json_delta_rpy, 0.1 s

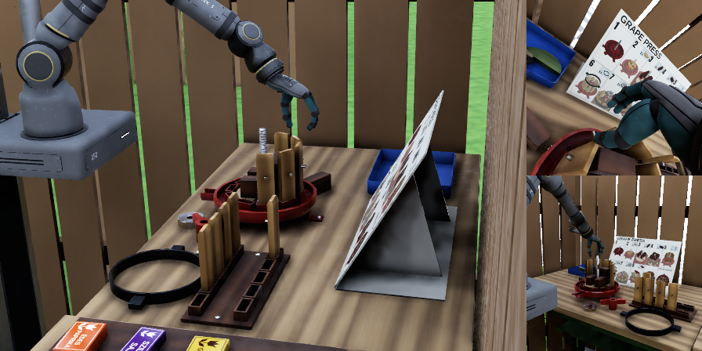R 611 90 195, 8 4 -100, 95 -31 7, 41, tips 13 12 104, 20 66 105, 6 66 105. Base. Camera 984 -1471 670, -27 90 -35, 96 27 -4

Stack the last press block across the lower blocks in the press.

{"arm": {"position": {"x": 0.5, "y": 10.4, "z": -21.3}, "rotation": {"roll": -0.2, "pitch": 0.4, "yaw": -0.9}}}
